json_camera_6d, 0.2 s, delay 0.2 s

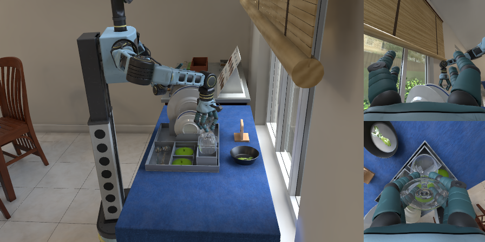R 109 27 1430, 4 91 42, -77 30 -57, 15, tips 19 -15 131, 19 16 131, -19 15 130, -19 -16 130. L -45 -288 1810, 42 -43 -80, -77 30 -56, 110, tips 19 63 131, 19 -63 131, -19 -63 131, -19 63 132. Base. Camera 1591, -4 -91 -42
{"right": {"position": [0.109, 0.027, 1.430], "rotation": [0.639, 0.304, -0.706, -0.768, 0.297, -0.568], "gripper": 0.015, "thumb": [0.019, -0.015, 0.131], "index": [0.019, 0.016, 0.131], "middle": [-0.019, 0.015, 0.130], "ring": [-0.019, -0.016, 0.130]}, "left": {"position": [-0.045, -0.288, 1.810], "rotation": [-0.479, -0.853, 0.208, -0.772, 0.296, -0.562], "gripper": 0.110, "thumb": [0.019, 0.063, 0.131], "index": [0.019, -0.063, 0.131], "middle": [-0.019, -0.063, 0.131], "ring": [-0.019, 0.063, 0.132]}, "base": [0.000, 0.000, 0.000]}

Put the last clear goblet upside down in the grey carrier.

{"right": {"position": [0.109, 0.025, 1.431], "rotation": [0.640, 0.304, -0.706, -0.768, 0.297, -0.568], "gripper": 0.017, "thumb": [0.019, -0.016, 0.131], "index": [0.019, 0.017, 0.131], "middle": [-0.019, 0.016, 0.131], "ring": [-0.019, -0.017, 0.130]}, "left": {"position": [-0.045, -0.288, 1.810], "rotation": [-0.479, -0.852, 0.210, -0.772, 0.296, -0.562], "gripper": 0.110, "thumb": [0.019, 0.063, 0.131], "index": [0.019, -0.063, 0.131], "middle": [-0.019, -0.064, 0.131], "ring": [-0.019, 0.064, 0.131]}, "base": [0.000, 0.000, 0.000]}
